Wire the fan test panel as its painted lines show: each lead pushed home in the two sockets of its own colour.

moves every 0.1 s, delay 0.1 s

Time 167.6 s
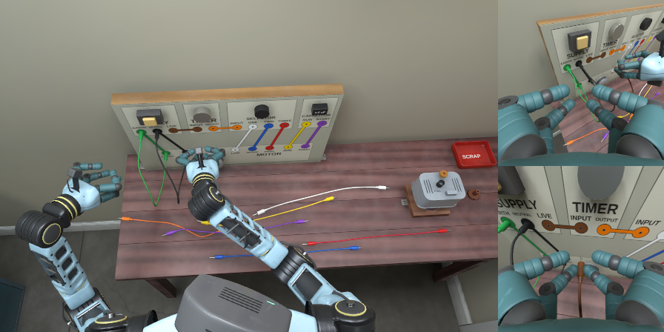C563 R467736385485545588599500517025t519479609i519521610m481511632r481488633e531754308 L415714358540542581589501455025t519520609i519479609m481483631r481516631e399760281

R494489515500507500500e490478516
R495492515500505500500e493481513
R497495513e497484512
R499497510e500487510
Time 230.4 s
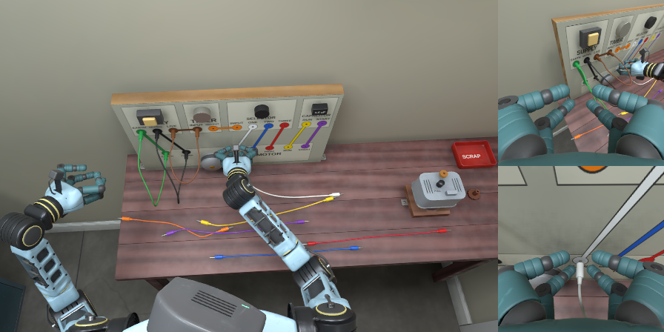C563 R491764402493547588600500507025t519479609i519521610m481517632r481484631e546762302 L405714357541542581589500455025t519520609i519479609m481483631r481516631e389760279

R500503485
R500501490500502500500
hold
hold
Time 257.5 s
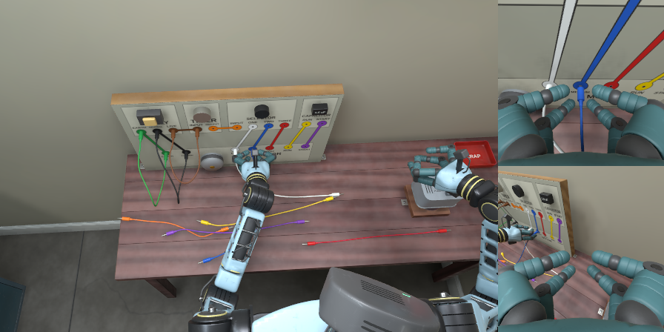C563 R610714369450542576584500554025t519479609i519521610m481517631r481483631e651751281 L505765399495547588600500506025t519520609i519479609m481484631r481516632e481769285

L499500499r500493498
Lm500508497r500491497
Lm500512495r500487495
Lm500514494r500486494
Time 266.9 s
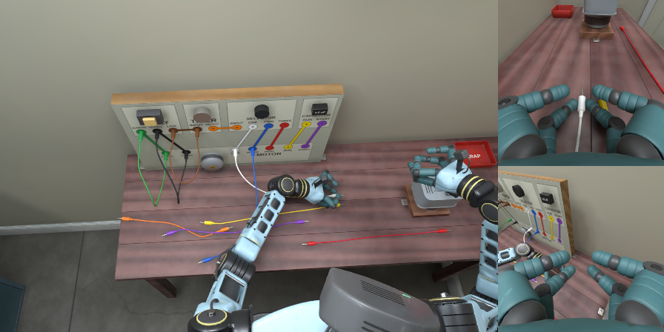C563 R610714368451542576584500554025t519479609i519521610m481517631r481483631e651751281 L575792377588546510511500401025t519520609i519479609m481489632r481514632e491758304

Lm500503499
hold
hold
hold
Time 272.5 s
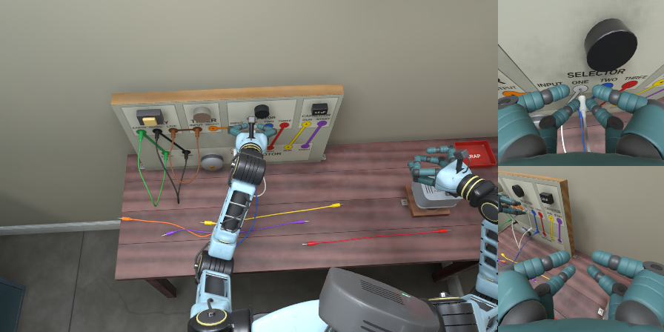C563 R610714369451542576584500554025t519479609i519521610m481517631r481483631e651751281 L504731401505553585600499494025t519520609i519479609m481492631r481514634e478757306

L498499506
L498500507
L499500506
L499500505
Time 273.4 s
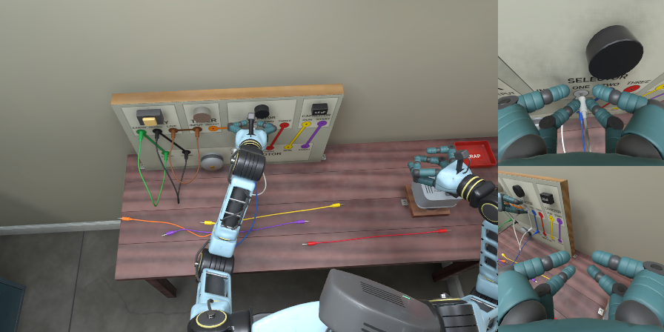C563 R610714368451542576584500554025t519479609i519521610m481517631r481483631e651751281 L504731403505553585600500494025t519520609i519479609m481492630r481514634e478756307

Lm500493499r500499500
L499500500500500500500m500491500r500500499
Lm500496501r500500499
Lm500499501
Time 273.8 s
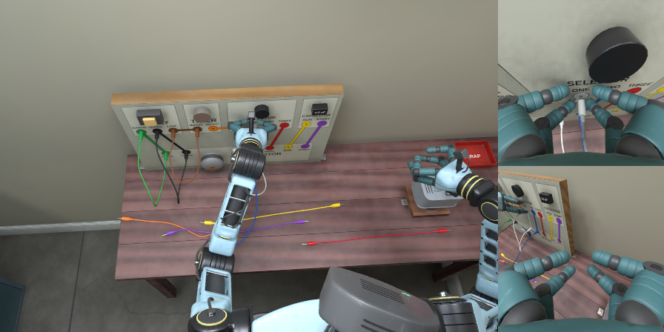C563 R610715369451542576584500554025t519479609i519521610m481517631r481483631e651751281 L504731404505553585600500494025t519520609i519479609m481483630r481514634e479756307

L499499498r500500501
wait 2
Lr500499500
L499500497501499500500
L500502488504494500500
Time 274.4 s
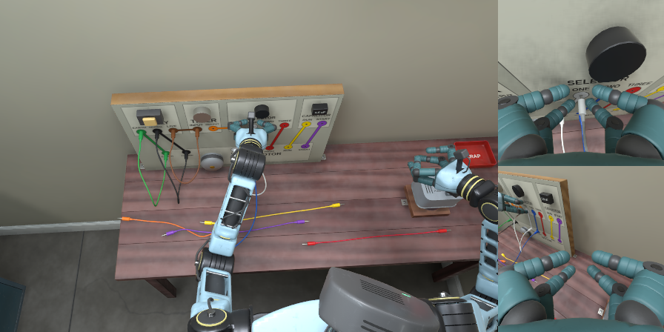C563 R610714369450542576584500554025t519479609i519521610m481517631r481483631e651751281 L504731404505553585600500494025t519520609i519479609m481483630r481515634e479756307

L501503479507489500500
L501503479507490500500
Lr500499499
hold
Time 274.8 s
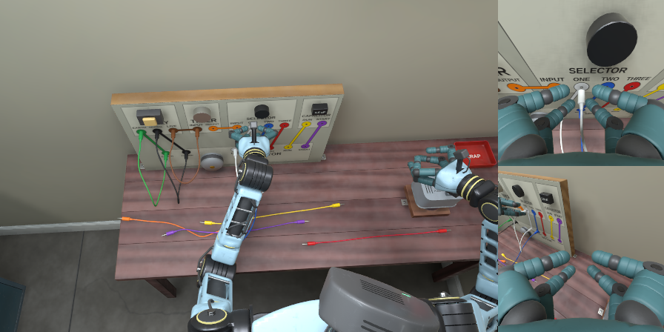C563 R610714368450542576584500555025t519479609i519521610m481517631r481483631e651751281 L505732399497547588600500503025t519520609i519479609m481483630r481514634e479759303

Lr500501499
Lr500502498
hold
L499499498m500507501r500492497
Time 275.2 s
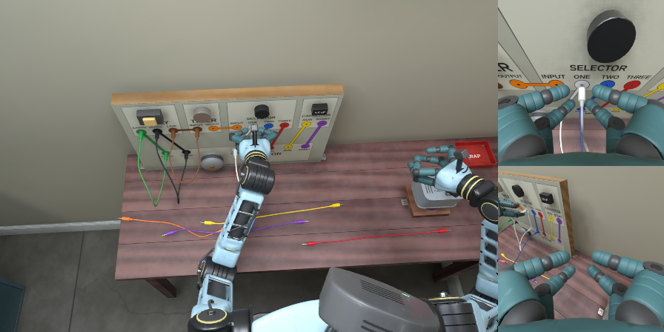C563 R610714369451542576584500554025t519479609i519521610m481517631r481483631e651751281 L505732398496547588600500505025t519520609i519479609m481483630r481515633e480760302

Lm500510499r500490497
Lm500510498
Lm500507498r500492497
Lm500509497r500489495
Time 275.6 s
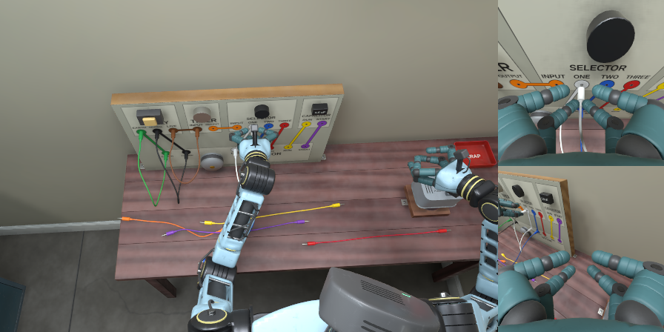C563 R610714369451542576584500554025t519479609i519521610m481517631r481483631e651751281 L505732398496547588600500505025t519520609i519479609m481490630r481509631e480760302

Lm500512496r500486494
Lm500513495r500485493
Lm500514494
Lm500515492
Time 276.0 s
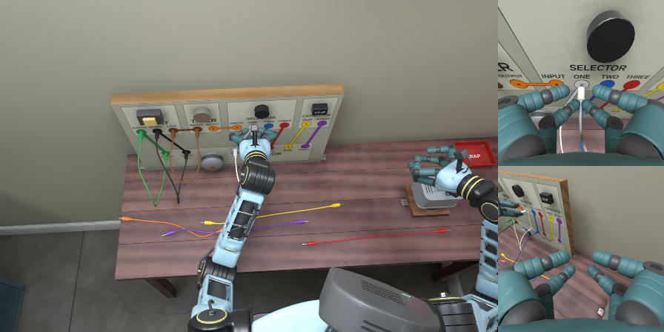C563 R610714369451542576584500554025t519479609i519521610m481517631r481483631e651751281 L505732398496547588600500505025t519520609i519479609m481492631r481508631e480760302

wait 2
L499500505
L498500511e498494507
L498500515
L497501517
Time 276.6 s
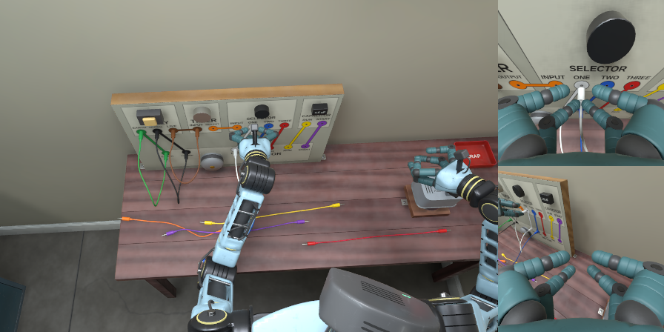C563 R610714368450542576584500554025t519479609i519521610m481517631r481483631e651751281 L505732399496547588600500505025t519520609i519479609m481492630r481508630e480760303

L497502516m500504499r500495498
L497502514m500507498r500492497
Lm500510498r500488496
hold
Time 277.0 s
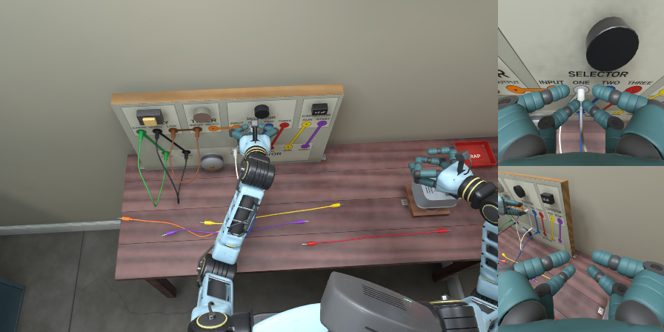C563 R610714367450542576584500554025t519479609i519521610m481517631r481483631e651751281 L505732401496548588600500505025t519520609i519479609m481492630r481509630e480758304

L497503512r500489496
L497503512m500511496
L497503507
L498502502
L498502499
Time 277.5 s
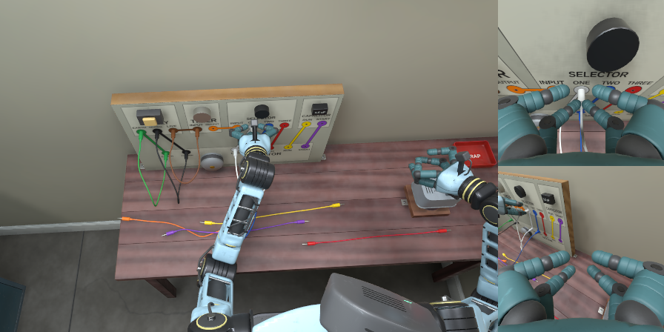C563 R610714367450541576584500554025t519479609i519521610m481517631r481483631e651751281 L505732401496548588600500505025t519520609i519479609m481493630r481509630e480758305

L499502496
L499501496
Lm500504498r500494498
Lm500506496r500489496
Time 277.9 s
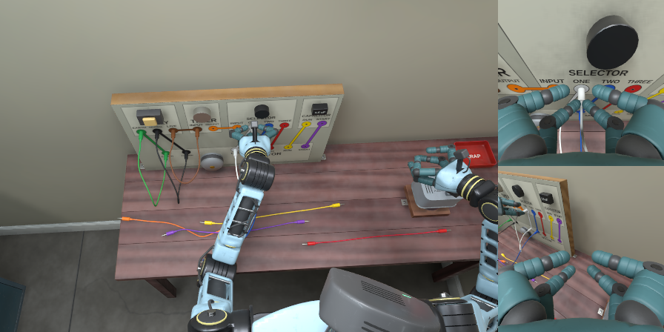C563 R610715369451542576584500554025t519479609i519521610m481517631r481483631e651751281 L505732400496547588600500505025t519520609i519479609m481493631r481509630e480759304

Lm500508495r500487495
Lm500510494r500486494
L498501498m500514493r500485493
Lm500499498r500499497
Lm500493499r500507499
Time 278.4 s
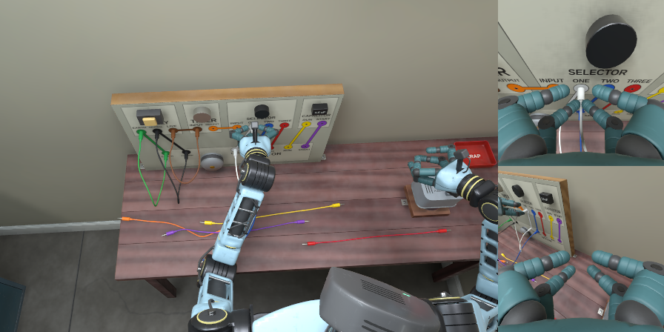C563 R610715369451542576584500554025t519479609i519521610m481517631r481483631e651751281 L505732400496547588600500505025t519520609i519479609m481492630r481508631e480759303

hold
Lm500492499r500507499
Lm500494501r500506501
Lm500497502r500503501
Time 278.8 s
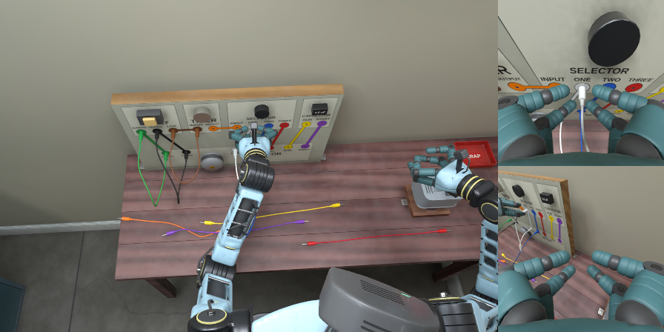C563 R610714369450542576584500555025t519479609i519521610m481517631r481483631e651751281 L504732400496547588600500505025t519520609i519479609m481484629r481516629e479759303

Lr500500501
Lm500501501r500499501
Lm500501501
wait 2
R490511499500494500500 L499489486
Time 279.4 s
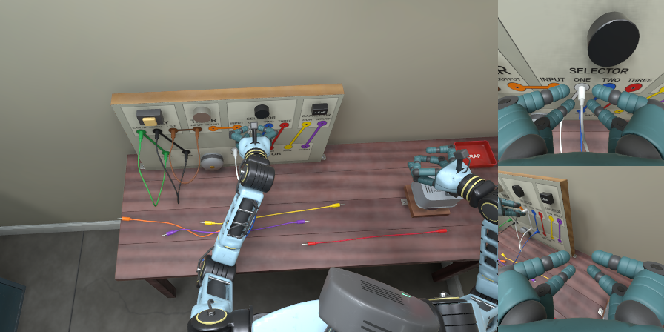C563 R610714369451542576584500554025t519479609i519521610m481517631r481483631e651751281 L504732400496547588600500505025t519520609i519479609m481483631r481517631e479759303

R481524498500488500500 L497478474500501500500
R471537495500482500500 L492466463500503500500e494497503
R465544492500479500500 L485459458500505500500
R462548488500478500500 L474457459501509500500
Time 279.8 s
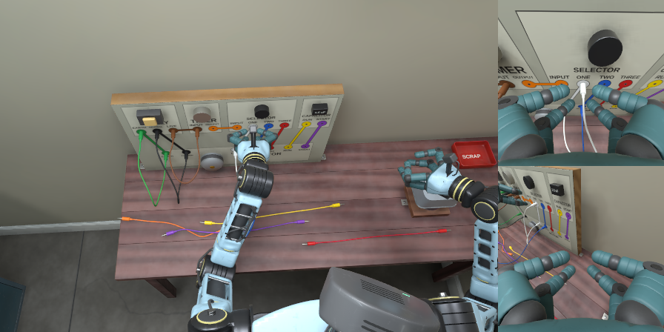C563 R604722368441542569576500565025t519479609i519521610m481517631r481483631e649754279 L503725392498546589600500503025t519520609i519479609m481483631r481517631e479759303

R460549485500477500500 L463460462500514500500
R459548482500477500500 L451469468500518501500
R459547479500477500500 L443479472501521501500
R459547477500478500500 L439491473502522501500
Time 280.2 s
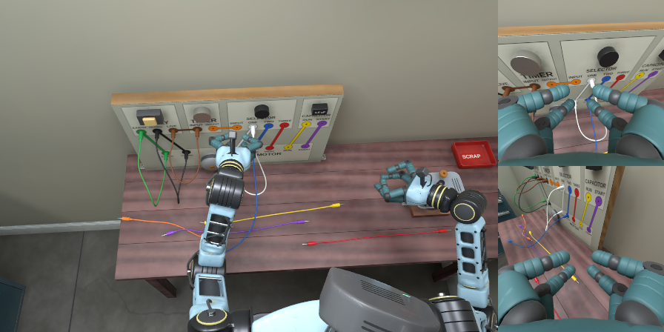C563 R589740363424542550555500584025t519479609i519521610m481517631r481483631e642760273 L490713380514546588599500485025t519520609i519479609m481483631r481517631e472758304

R459546475500478500500 L438501471502522500500e470506480
R459545474500478500500 L442506463503521500500e461508469
R459544473500478500500 L449506457503518499500e454507460
R459544471500479500500 L462503457503514499500e457504460
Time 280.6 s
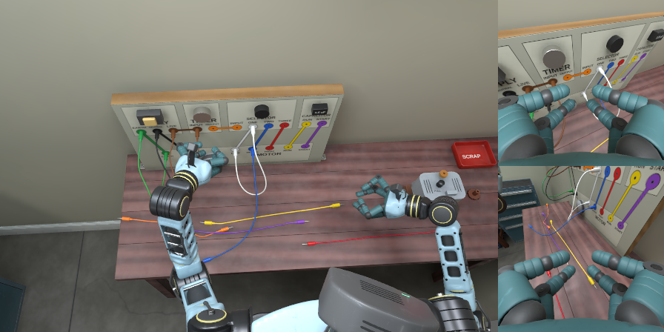C563 R578753356415542533536500593025t519479609i519521610m481517631r481483631e639763270 L474714372532544584594500465025t519520609i519479609m481483631r481517631e464759298

R459544470500479499500 L475500463502509500500e465501465
R460543470500479499500 L487498474501505500500e478499477
R461543470500479500500 L495498485500503500500
R462544471500480500500
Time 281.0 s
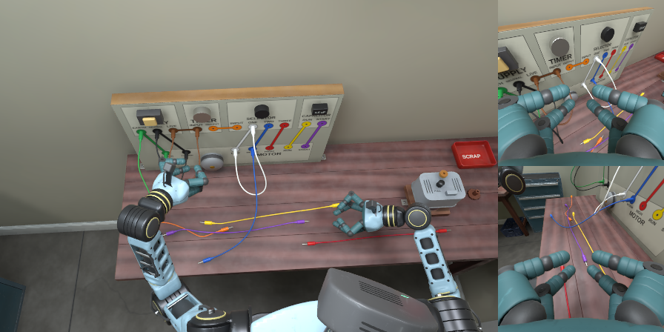C563 R564767346410542513514499599025t519479609i519521610m481517631r481483631e635765269 L465714361540542581590500456025t519520609i519479609m481483631r481517631e453761287

R464545472499481500500
R472540477499485499500
R481532483500490499500
R490521490 L500499498
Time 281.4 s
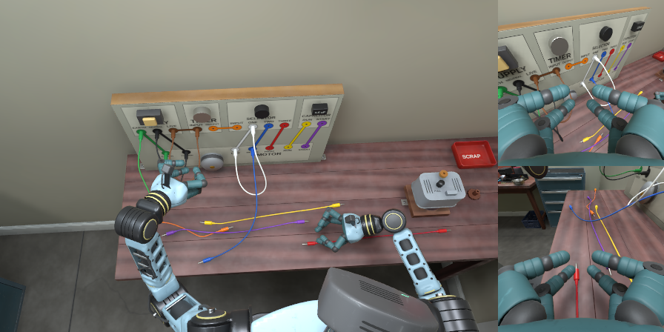C563 R553781338409542495494500600025t519479609i519521610m481517631r481483631e631767270 L465714360541542581589500455025t519520609i519479609m481483631r481517631e451760286

R496512495
R499506498
hold
hold
